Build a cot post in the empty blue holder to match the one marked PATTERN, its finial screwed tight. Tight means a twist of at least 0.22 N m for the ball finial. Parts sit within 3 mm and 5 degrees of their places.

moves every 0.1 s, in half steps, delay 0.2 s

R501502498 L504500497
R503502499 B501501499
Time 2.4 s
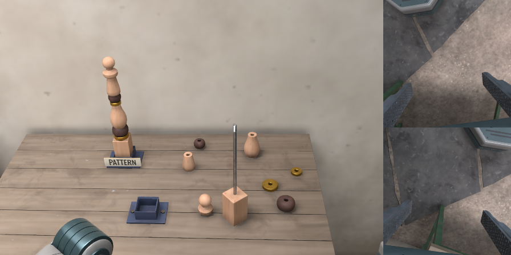C536 R588707381500600500402500481128e648657322 L452707366500600500402500482128e402656299

B505504497
L501502498 B511507495
B517511492
B523515489
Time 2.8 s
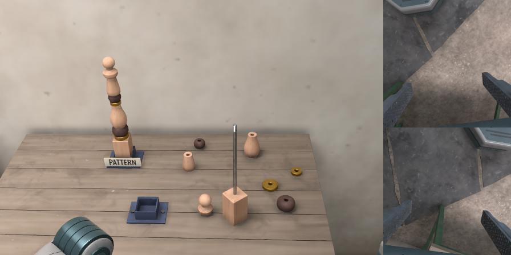C536 R588706382500600500402500482128e647657323 L452707368500600500402500482128e401656302

B529519485
B534522483
B538525481
B543528478
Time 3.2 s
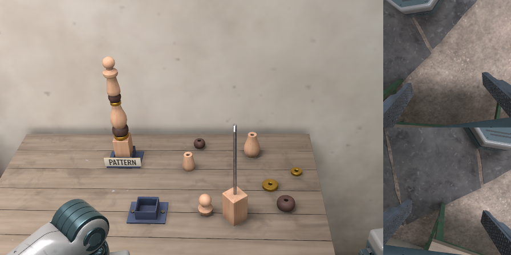C536 R585707390500600500401500486128e642657328 L448707381500600500401500486128e395656316

B547531476
B551534474
B555536473
B559537471
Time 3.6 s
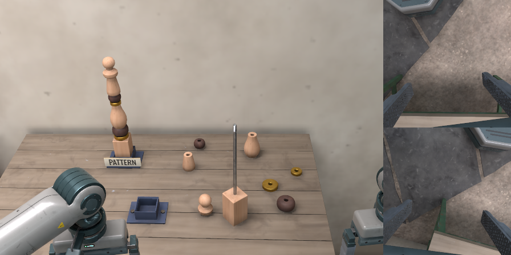C536 R581707402500600500400500493128e633657336 L444707401500600500400500493128e386656341

B561538470
L502502501 B563539468
B564540467
B566540467
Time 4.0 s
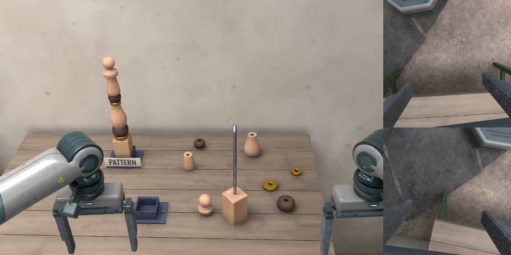C536 R575707419500600500400500501128e622657349 L439708430500600500400500501128e377656374

B566541467
B566541467
B566542468
B567541469
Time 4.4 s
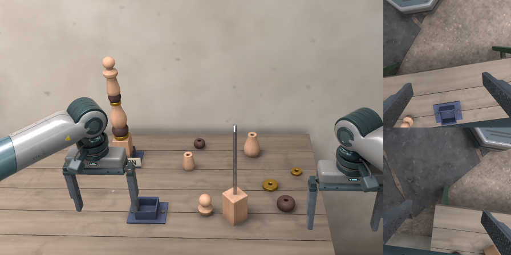C536 R570708439501600499401501510128e613657360 L435710463501600499401502511128e371655410

B566538471
R536494455 B561535472
B556534473
B553533475
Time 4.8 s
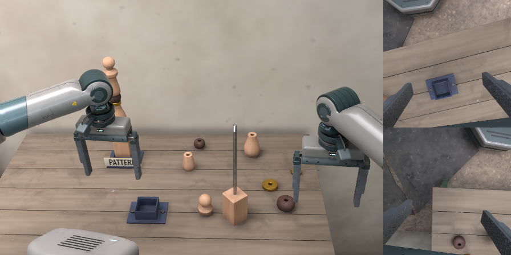C536 R570707454500600500402500519128e611660365 L439708491500600500402500520128e370649444

B548531479
B545530477
B542528476
B537525478
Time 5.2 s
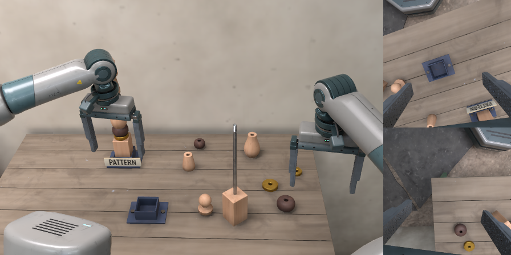C536 R570707469500600500403500526128e603661385 L440708514501600499403501526128e376653476

B530522482
B523520486
B518516489
B514511491
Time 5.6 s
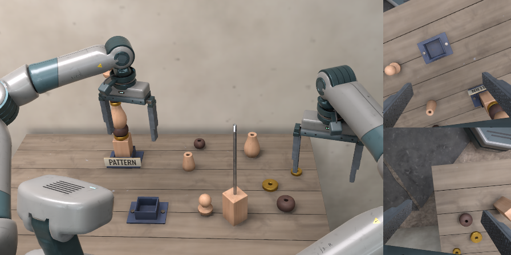C536 R571707478500600500405500531128e599661392 L445707529500600500405500531128e378652495

B508505493
hold
hold
hold
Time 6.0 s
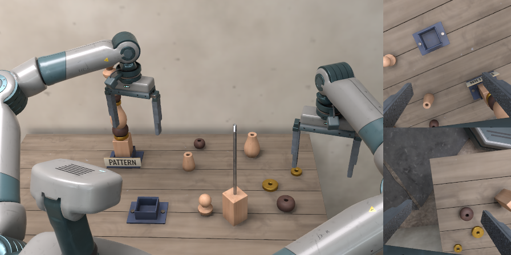C536 R573708483499600500406500533128e597660395 L447708537500600500406500533128e375652502

hold
hold
hold
hold
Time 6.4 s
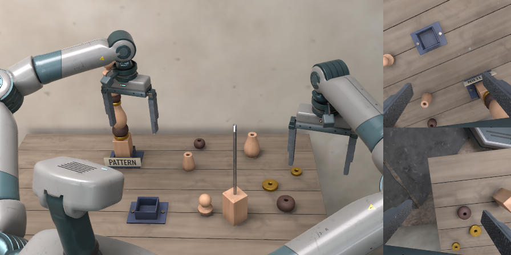C536 R571707484500600500405500532128e596658396 L445708538500600500405500533128e371652502

hold
hold
hold
hold
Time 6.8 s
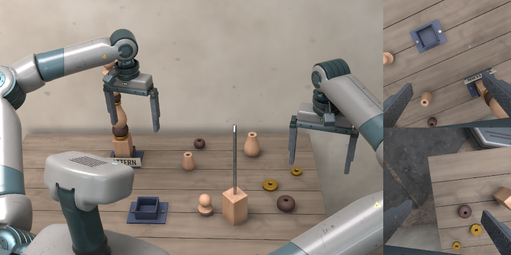C536 R570706484500600500405500532128e595657396 L444707539500600500405500533128e367652502

hold
hold
R494504495500500500460 L494502495 B500500500
R480516495503496499460 L481510502500496500500
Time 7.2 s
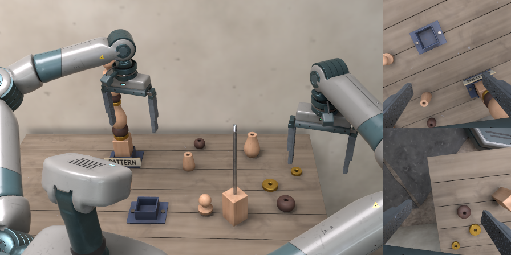C536 R570707485500600500405500532128e595657396 L444708539500600500405500533128e368652502

R464530495505490498461 L467520512500492500500
R447540494513478497500 L452530520500480500500
R437544493520468496500 L444530523502472501500
R438552498522460496500 L452532525500472500500
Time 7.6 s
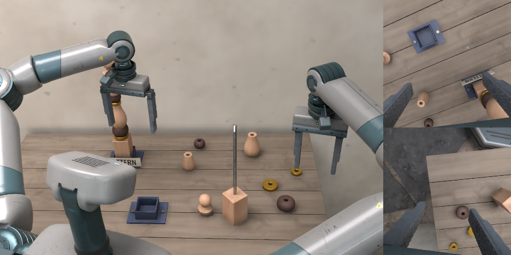C536 R566711485501600502404500528081e596658396 L440710541500600500404500529128e363654502

R441556502523456498500e497516541 L464528522500480500500
R442558504525454499500e497516541 L482518513
R440556503524454501500e497516541
R436554499525454504500e499520542 L499502497
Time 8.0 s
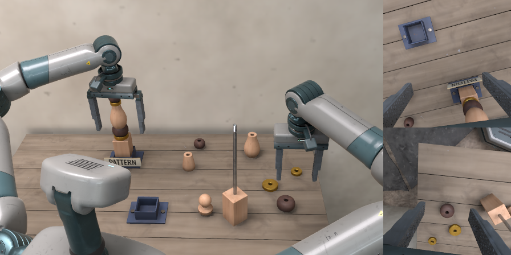C536 R555719486502599515400501505081e598662394 L432715545500600500401500516128e358657502

R432550497525456504500
R431550499524456505500
R430552501525456508500
R432552502524454510500
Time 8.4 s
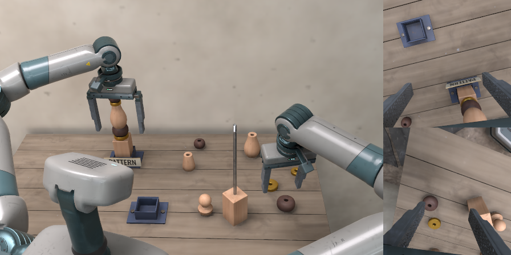C536 R545727486495596528402501481081e601668392 L432715545500600500401500516128e357657502

R433552504524454510500
R435554510523454512500
R438554516521456513500
R449550521517466511500e492526570
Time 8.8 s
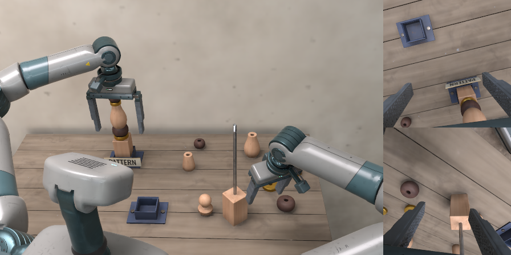C536 R534736487483591537410501457081e604675391 L432715545500600500401500516128e357657502

R461544523513476509500
R477530515
hold
R498506499502498501500
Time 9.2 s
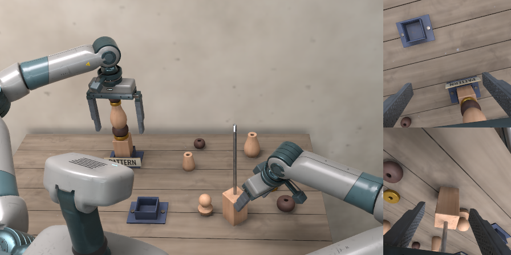C536 R526743491472587541418500443081e604680394 L432715545500600500401500516128e357657502

hold
hold
hold
hold
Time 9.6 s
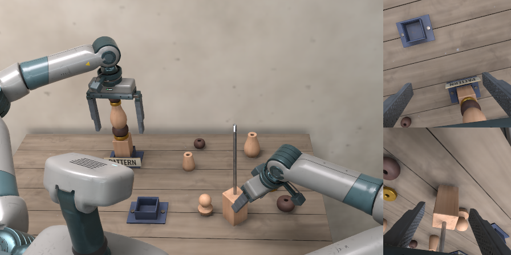C536 R526744492471586541419500442081e604681394 L432715545500600500401500516128e357657502

R504500496
R505500494
hold
hold
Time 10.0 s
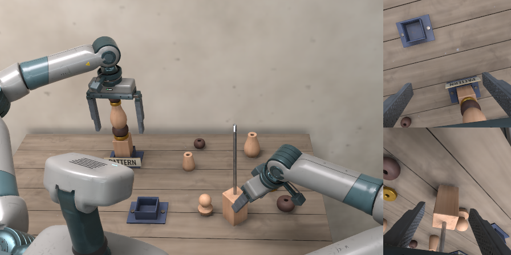C536 R526744492471586541419500442081e604681394 L432715545500600500401500516128e357657502

hold
R491518509
R481534524
R470552538
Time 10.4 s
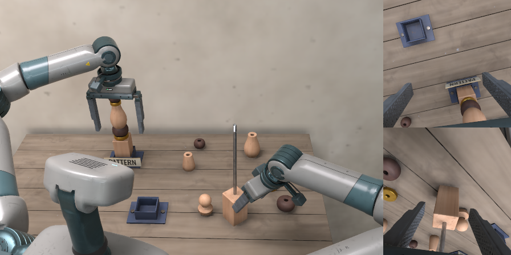C536 R526744492471586541419500442081e604681394 L432715545500600500401500516128e357657502

R465560547
R465558547
R468554542e459508618
R475542532
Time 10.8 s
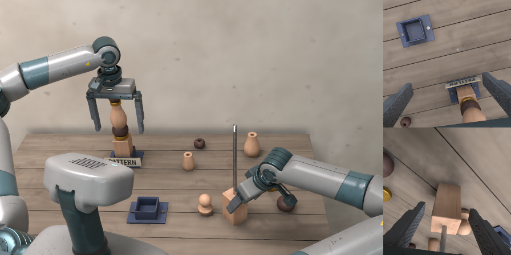C536 R520753500471587541419500442081e602682405 L432715545500600500401500516128e357657502

R482532522
hold
hold
hold
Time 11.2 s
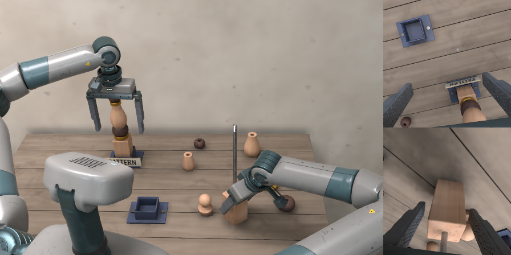C536 R517758504471587541419500442081e599683413 L432715545500600500401500516128e356657502

R501502498500500500460
R501502498500500500460
R501502498500500500460
R502502496500502500490
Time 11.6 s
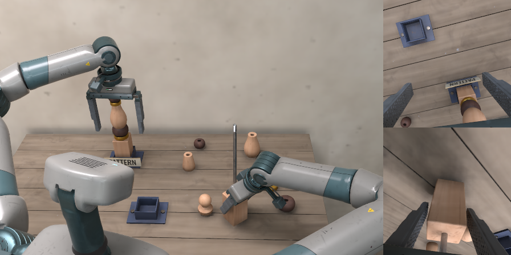C536 R517758504471587541419500442055e599683413 L432715545500600500401500516128e356657502

R502498496500502500490
R502484496500502500490
R502464496500502500500
R499432493500508500500
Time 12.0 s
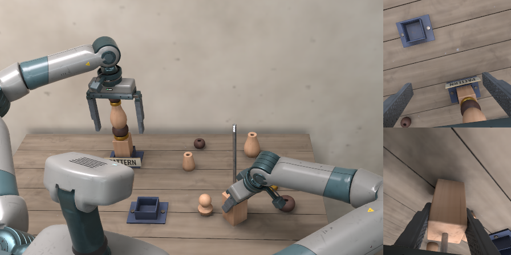C536 R517757504471587541418500443055e599683413 L432715545500600500401500516128e356657502

R494408490500516500500e469446536
R475392483500524500500e457428546
R454390481500528500500e443416561
R422410486500530500500e423416591
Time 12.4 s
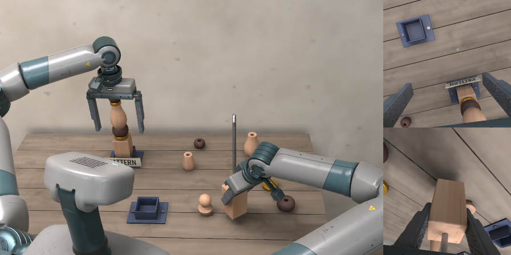C536 R516746503474587543414500448055e598676412 L432715545500600500401500516128e356657502

R398436498500530500500e401418621
R379464509500530500500e381428644
R370480518500530500500e365438654
R368494519502530501500e351450654
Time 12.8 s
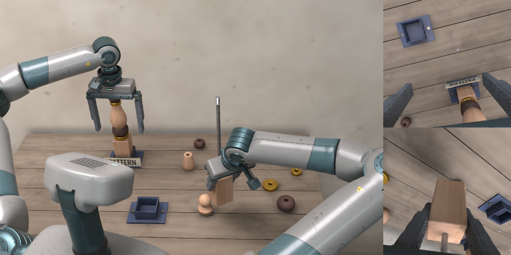C536 R501734503482587546407500463055e587661421 L432715545500600500401500516128e356657502

R365498519502530501500e341460648
R367504520502530501500e333470640
R367508520501532503500e327482630
R368512519501532503500e323494621
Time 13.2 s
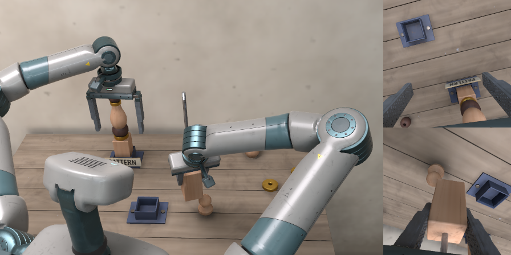C536 R480733507491587549402501480055e566651440 L432715545500600500401500516128e357657502

R370518518502530501500e322506610
R380528516502528501500e332520599
R400540512502526501500e351536586
R431548508e390548572
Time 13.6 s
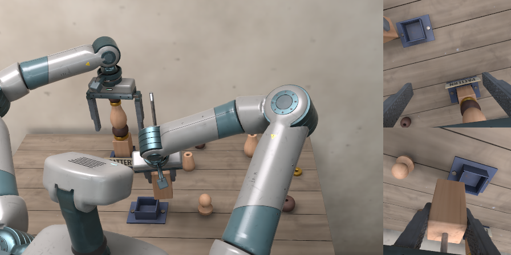C536 R460736510499587550400501497055e540646454 L432715545500600500401500516128e357657502

R461546503501512503500e427552557
R485534499
hold
R500506496
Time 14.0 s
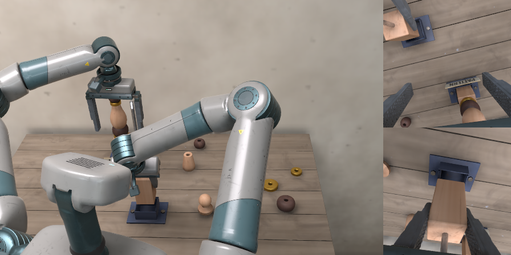C536 R450743512503587550400500505055e528649461 L432715545500600500401500516128e357657502

hold
L503498495500498500500
hold
R500498496501500498500
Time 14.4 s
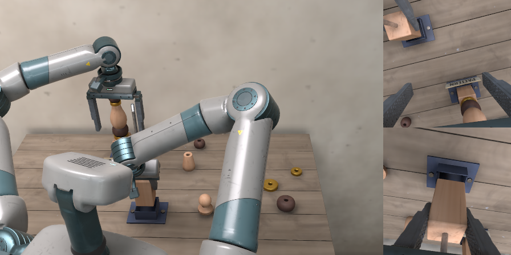C536 R450744512502587550400499506055e528650461 L432715545500600500401500516128e357657502

hold
hold
R500512496
R499524497
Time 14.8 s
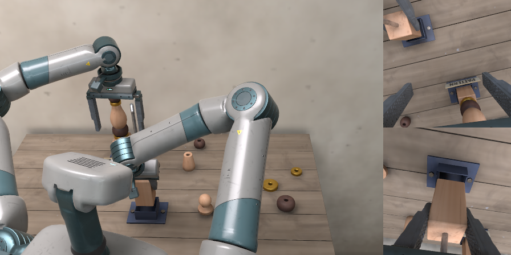C536 R450744512503587550400500506055e527649461 L432715545500600500401500515128e357657502

R500530496
R500528496
R500524496
R500524496
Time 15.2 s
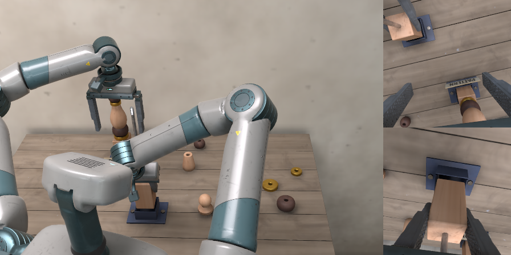C536 R450748512503587550400500506055e526652463 L432715545500600500401500515128e357657502

R500532496
R500538496
R500540496
R501534494
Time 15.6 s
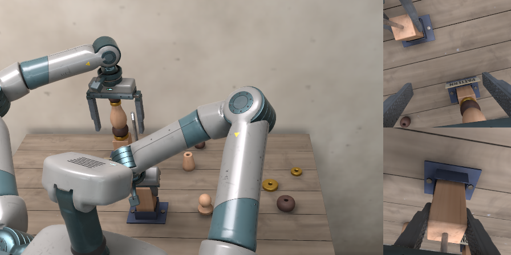C536 R450753512503587550400500506055e526655465 L432715545500600500401500515128e357657502

R501522494
hold
hold
hold
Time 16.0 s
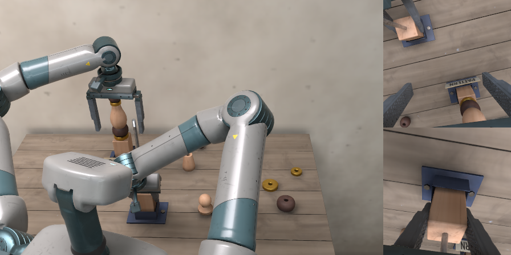C536 R450757512503587550400500506055e525658467 L432715545500600500401500515128e357657502

hold
R500502496500500500523
hold
hold
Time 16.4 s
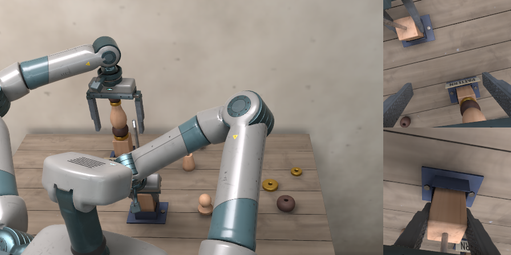C536 R450757512503586550400500506072e525658467 L432715545500600500401500515128e357657502

hold
R500502491e482520513
R500494473
R504486448
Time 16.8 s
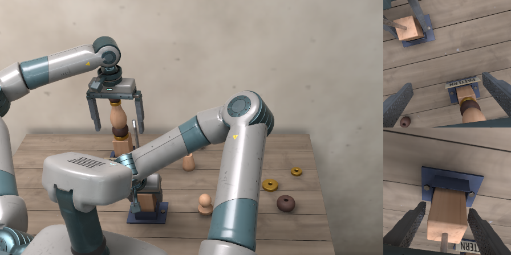C536 R450757512503587550400500506078e525658467 L432715545500600500401500515128e357657502

R523472420500498500500
R544466403500496500500
R581466411500492500500e577486467 L504500496
R610470432498490499500e610494455
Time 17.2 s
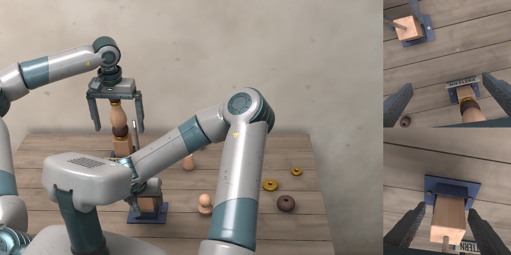C536 R453753503502586550400500505078e528653463 L432715545500600500401500515128e357657502

R635476463498488499500e641508443
R644482490498488499500e651522435
R647488511498488499500
R647490524498488499500
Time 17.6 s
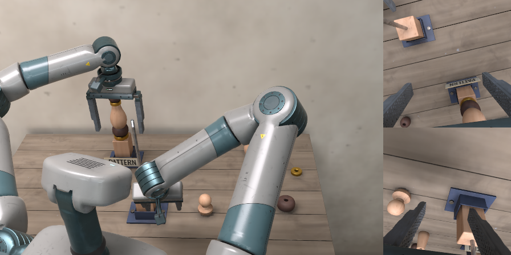C536 R471749495499586551400500498078e549650452 L432715545500600500401500515128e357657502

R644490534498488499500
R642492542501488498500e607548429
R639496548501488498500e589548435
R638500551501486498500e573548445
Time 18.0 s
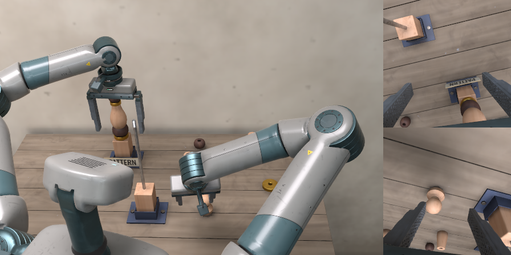C536 R494747500495587549400500491078e574656436 L432715545500600500401500515128e357657502

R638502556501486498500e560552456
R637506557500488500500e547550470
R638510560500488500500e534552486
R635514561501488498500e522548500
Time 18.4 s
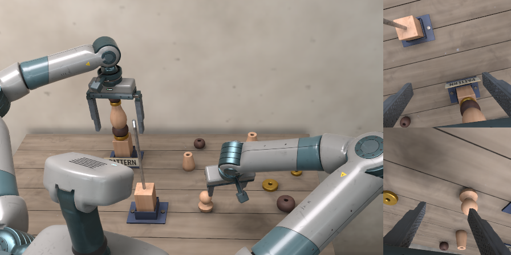C536 R516747509492587549401500484078e588663421 L432715545500600500401500515128e357657502

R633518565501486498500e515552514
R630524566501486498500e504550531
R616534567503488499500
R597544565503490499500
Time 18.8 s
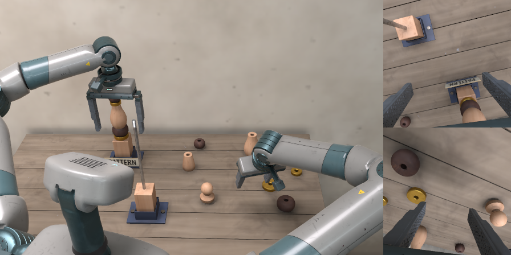C536 R537749520488587548403500476078e595670413 L432715545500600500401500515128e357657502

R564550555503492499500
R537548541
R515534523
R504520509
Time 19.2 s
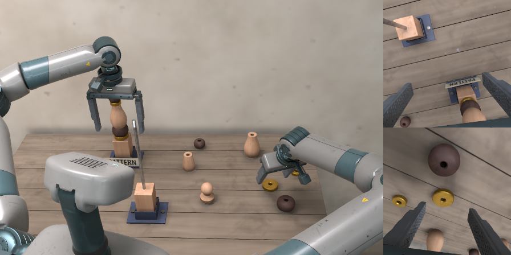C536 R549756530485587548404499471078e597678416 L432715545500600500401500515128e356657502

hold
hold
R502502496
hold
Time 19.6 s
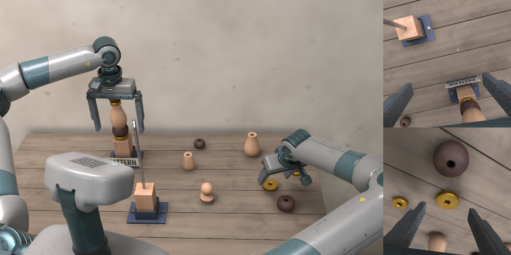C536 R550759532486586548404500471078e596679417 L432715545500600500401500515128e356657502

R501512503
R498528513
R495544520
R495552524e460532589
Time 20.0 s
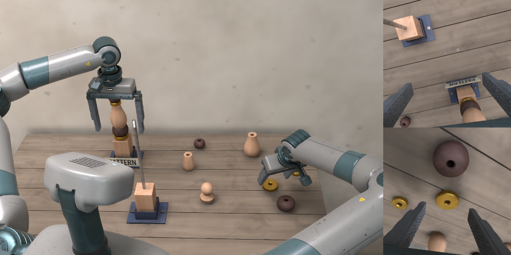C536 R550760532485586548404500471078e596679418 L432715545500600500401500515128e357657502

R494550521e459530587
R495540518
R497528510500500500500
R500516504
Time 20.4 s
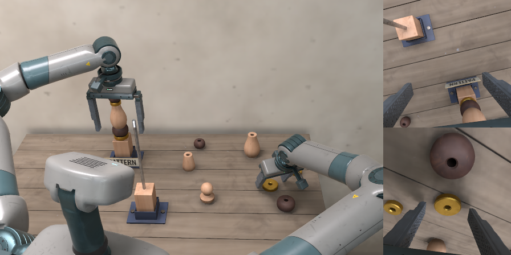C536 R548768537485587548404500471078e594682424 L432715545500600500401500515128e357657502

hold
hold
R502500496501500498460
R502500496501500498460
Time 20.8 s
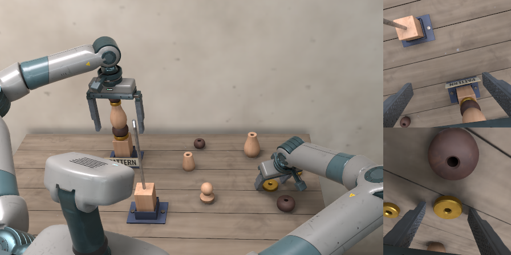C536 R548769538485587548404500471078e593683425 L432715545500600500401500515128e357657502

R502500496500500500460
R503502495500500500460
R503502495500500500490
R503502495500500500490
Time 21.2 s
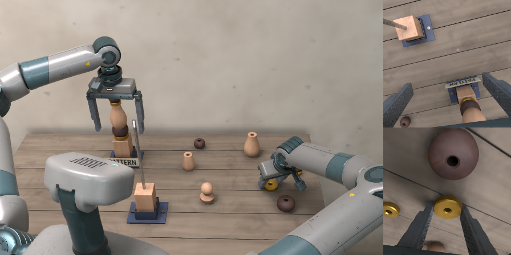C536 R548769538485587548404500471050e593683425 L432715545500600500401500515128e357657502

R502492496500500500490
R500474496
R492446494
R479416489501498498500
